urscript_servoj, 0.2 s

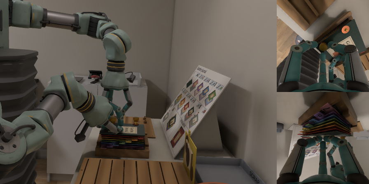R joints 32 31 -61 126 35 -74 -4, 468 -4 889, 62 53 -58, -35 84 40, 5, tips 0 -11 146, 9 5 147, -9 5 146. L joints 87 25 -102 106 -125 96 38, 455 86 906, 0 2 -100, 97 -25 -1, 34, tips 0 25 146, 22 -12 146, -22 -13 146. Torso joints 401. Base. Camera 414 -905 1168, 12 98 -18, 99 -11 6
servoj([0.5536, 0.5439, -1.0641, 2.2061, 0.6186, -1.2918, -0.0680]) # right
rq_move(246) # right
set_thumb([0.000, -0.011, 0.146]) # right
set_index([0.009, 0.005, 0.147]) # right
set_middle([-0.009, 0.005, 0.146]) # right
servoj([1.5202, 0.4393, -1.7718, 1.8478, -2.1847, 1.6688, 0.6638]) # left
rq_move(194) # left
set_thumb([0.000, 0.025, 0.146]) # left
set_index([0.022, -0.012, 0.146]) # left
set_middle([-0.022, -0.013, 0.146]) # left
set_torso([0.401])
set_base([0.000, 0.000, 0.0000])

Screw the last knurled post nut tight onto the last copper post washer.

servoj([0.5526, 0.5432, -1.0655, 2.2016, 0.6185, -1.2907, -0.0687]) # right
rq_move(239) # right
set_thumb([0.000, -0.016, 0.149]) # right
set_middle([-0.009, 0.006, 0.147]) # right
servoj([1.5386, 0.5361, -1.7587, 1.8251, -2.1614, 1.6820, 0.6728]) # left
set_thumb([0.000, 0.024, 0.146]) # left
set_base([0.000, 0.000, 0.0002])
